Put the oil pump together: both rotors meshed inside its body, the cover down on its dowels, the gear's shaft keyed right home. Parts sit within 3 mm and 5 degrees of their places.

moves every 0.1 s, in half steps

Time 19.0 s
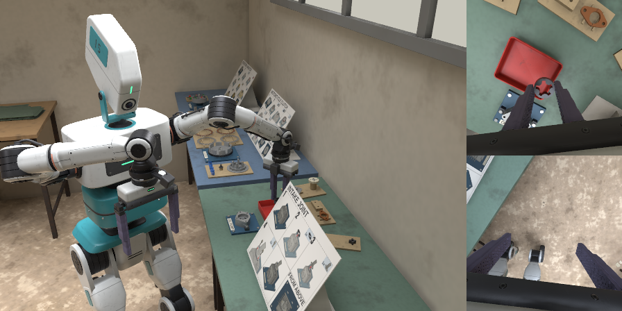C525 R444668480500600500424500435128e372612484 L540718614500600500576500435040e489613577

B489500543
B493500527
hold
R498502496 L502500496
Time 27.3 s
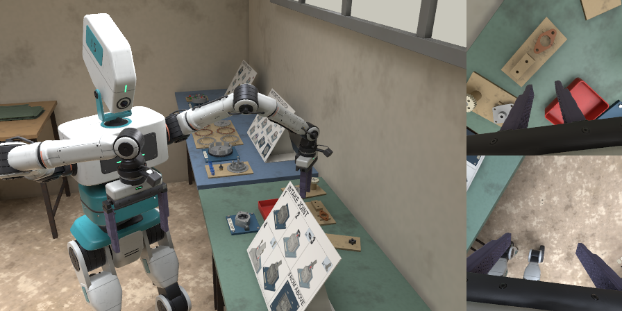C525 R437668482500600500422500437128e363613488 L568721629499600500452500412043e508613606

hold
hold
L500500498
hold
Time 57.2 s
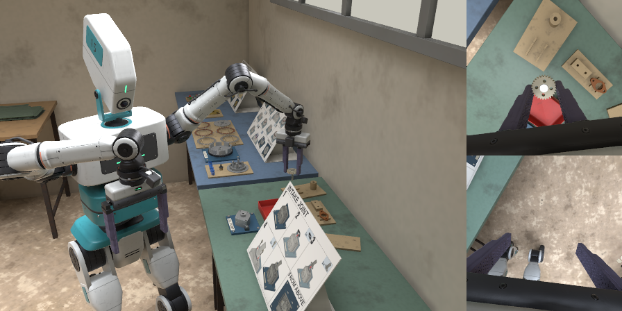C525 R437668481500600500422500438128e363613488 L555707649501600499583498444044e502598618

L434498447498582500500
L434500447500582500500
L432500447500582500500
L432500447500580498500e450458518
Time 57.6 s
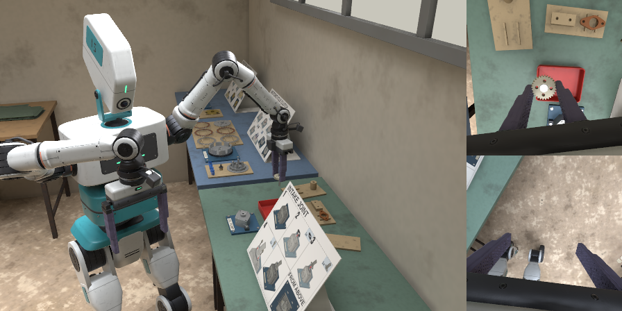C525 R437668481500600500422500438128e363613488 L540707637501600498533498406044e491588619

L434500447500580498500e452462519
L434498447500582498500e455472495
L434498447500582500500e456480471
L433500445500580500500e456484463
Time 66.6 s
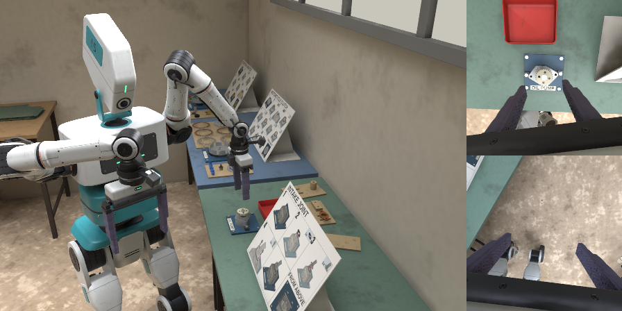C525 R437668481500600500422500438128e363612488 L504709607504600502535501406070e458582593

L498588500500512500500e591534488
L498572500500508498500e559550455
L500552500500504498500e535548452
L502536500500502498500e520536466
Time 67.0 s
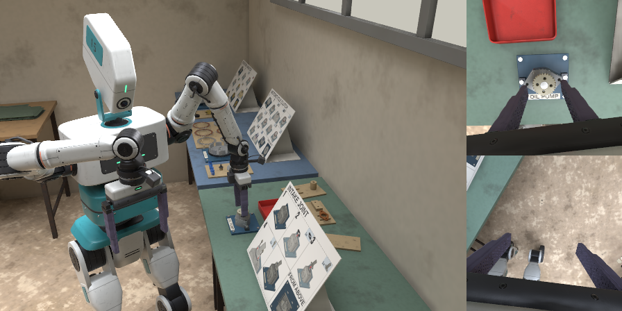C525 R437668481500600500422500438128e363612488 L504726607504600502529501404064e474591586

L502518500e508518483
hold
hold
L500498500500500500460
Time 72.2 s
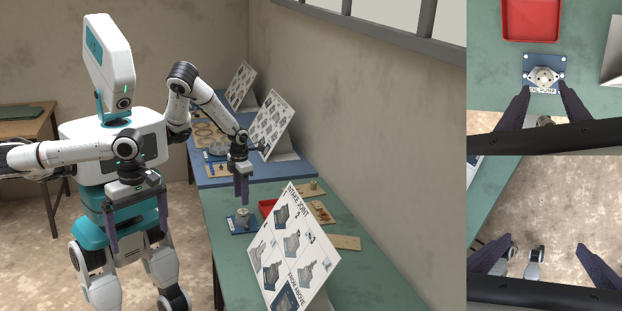C525 R437668481500600500422500438128e363612488 L504713607504600503539501408055e458588584

L502492500500500500508e503480528
L502458498e463484512
L498430500500500500535e435482511
L498436500e446482520
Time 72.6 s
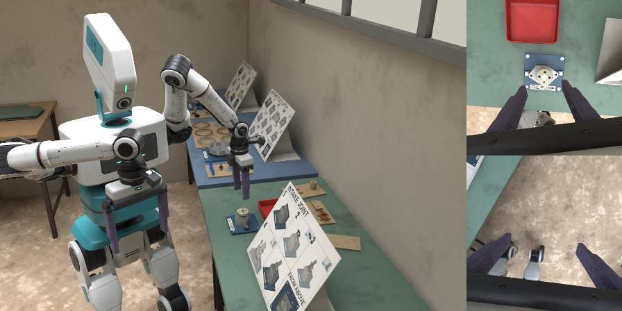C525 R437668481500600500422500438128e363612488 L504704607504600502539501408079e451583589

L500458500e468484524
L502480500e487492513
Le498498504
hold
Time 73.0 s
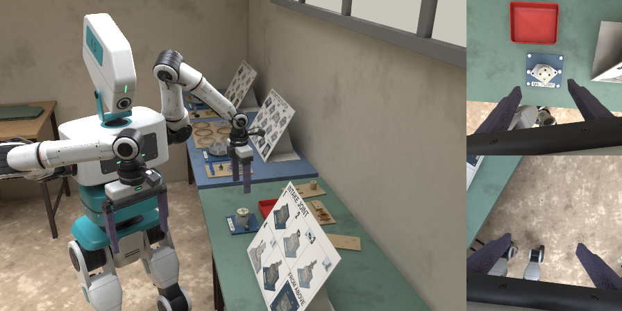C525 R437668481500600500422500438128e363612488 L504698607504600503539501408090e447581592

hold
hold
hold
hold
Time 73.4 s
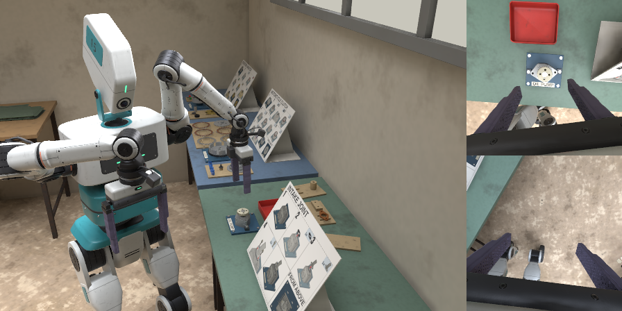C525 R437668481500600500422500438128e363612488 L504699607504600503539501408090e447581592

hold
hold
hold
hold
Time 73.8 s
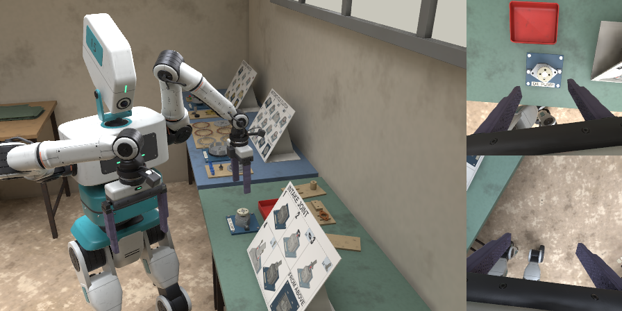C525 R437668481500600500422500438128e363612488 L504699607504600503539501408090e447581592

done
